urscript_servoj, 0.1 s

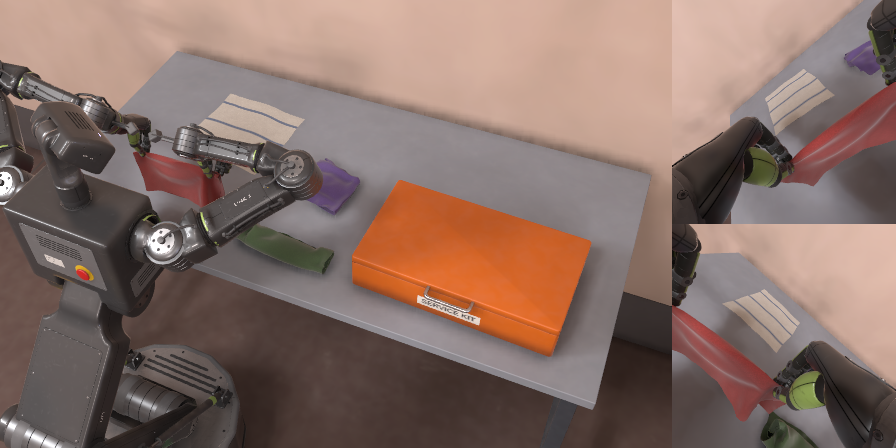R joints 118 45 -97 138 75 -81 91, 369 -102 188, 1 4 -100, 99 11 1, 0, tips 15 36 125, 22 50 126, 3 52 126, -13 47 122, -28 49 109. L joints 120 44 -98 139 76 -80 94, 366 102 188, 1 -5 -100, -100 7 -1, 0, tips 14 -38 125, 17 -52 126, 5 -50 125, -12 -47 122, -27 -49 110. Torso joints 334. Base. Camera -788 -1031 1562, 60 30 -74, 42 -91 -2
servoj([2.0632, 0.7804, -1.6871, 2.4117, 1.3171, -1.4097, 1.5835]) # right
rq_move(255) # right
set_thumb([0.015, 0.036, 0.125]) # right
set_index([0.022, 0.050, 0.126]) # right
set_middle([0.003, 0.052, 0.126]) # right
set_ring([-0.013, 0.047, 0.122]) # right
set_little([-0.028, 0.049, 0.109]) # right
servoj([2.0977, 0.7742, -1.7182, 2.4251, 1.3220, -1.4009, 1.6397]) # left
rq_move(255) # left
set_thumb([0.014, -0.038, 0.125]) # left
set_index([0.017, -0.052, 0.126]) # left
set_middle([0.005, -0.050, 0.125]) # left
set_ring([-0.012, -0.047, 0.122]) # left
set_little([-0.027, -0.049, 0.110]) # left
set_torso([0.334])
set_base([0.000, 0.000, 0.0000])

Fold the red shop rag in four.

servoj([2.0623, 0.7800, -1.6875, 2.4108, 1.3169, -1.4091, 1.5828]) # right
set_thumb([0.017, 0.058, 0.117]) # right
set_index([0.020, 0.039, 0.121]) # right
set_middle([0.004, 0.046, 0.123]) # right
set_ring([-0.013, 0.047, 0.121]) # right
set_thumb([0.018, -0.066, 0.112]) # left
set_index([0.020, -0.035, 0.119]) # left
set_middle([0.005, -0.044, 0.121]) # left
set_ring([-0.012, -0.048, 0.122]) # left
